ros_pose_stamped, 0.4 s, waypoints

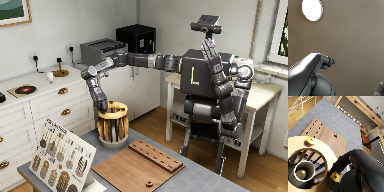R 416 -495 1081, -1 -1 -100, 52 86 -1, 15, tips 14 31 124, 24 60 125, 6 63 125, -10 43 56, -22 42 51. L 220 38 1453, -58 -62 53, -64 -4 -76, 96, tips 15 12 123, 21 -106 124, 4 -106 125, -13 -107 122, -28 -104 102. Base. Camera 1669 294 1885, -83 -35 -44, -39 92 0
right_pose: {position: {x: 0.4160, y: -0.4947, z: 1.0814}, orientation: {x: -0.267, y: -0.964, z: 0.005, w: 0.003}}
right_gripper: {position: 0.0154}
right_thumb: {thumb_x: 0.0142, thumb_y: 0.0311, thumb_z: 0.1240}
right_index: {index_x: 0.0236, index_y: 0.0595, index_z: 0.1249}
right_middle: {middle_x: 0.0063, middle_y: 0.0634, middle_z: 0.1246}
right_ring: {ring_x: -0.0097, ring_y: 0.0431, ring_z: 0.0556}
right_little: {little_x: -0.0219, little_y: 0.0417, little_z: 0.0507}
left_pose: {position: {x: 0.2201, y: 0.0377, z: 1.4533}, orientation: {x: -0.073, y: -0.482, z: 0.717, w: 0.498}}
left_gripper: {position: 0.0960}
left_thumb: {thumb_x: 0.0151, thumb_y: 0.0120, thumb_z: 0.1231}
left_index: {index_x: 0.0211, index_y: -0.1057, index_z: 0.1242}
left_middle: {middle_x: 0.0040, middle_y: -0.1062, middle_z: 0.1253}
left_ring: {ring_x: -0.0125, ring_y: -0.1069, ring_z: 0.1215}
left_little: {little_x: -0.0281, little_y: -0.1044, little_z: 0.1022}
base: {forward: 0.0000, left: 0.0000, turn_left: 0.000}

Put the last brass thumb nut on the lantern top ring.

right_pose: {position: {x: 0.4178, y: -0.4925, z: 1.0803}, orientation: {x: -0.618, y: -0.786, z: 0.002, w: -0.001}}
right_gripper: {position: 0.0005}
right_thumb: {thumb_x: 0.0162, thumb_y: 0.0449, thumb_z: 0.1201}
right_index: {index_x: 0.0225, index_y: 0.0540, index_z: 0.1232}
right_middle: {middle_x: 0.0066, middle_y: 0.0554, middle_z: 0.1220}
right_ring: {ring_x: -0.0098, ring_y: 0.0425, ring_z: 0.0557}
right_little: {little_x: -0.0216, little_y: 0.0417, little_z: 0.0507}
left_pose: {position: {x: 0.2203, y: 0.0377, z: 1.4534}, orientation: {x: -0.072, y: -0.481, z: 0.717, w: 0.498}}
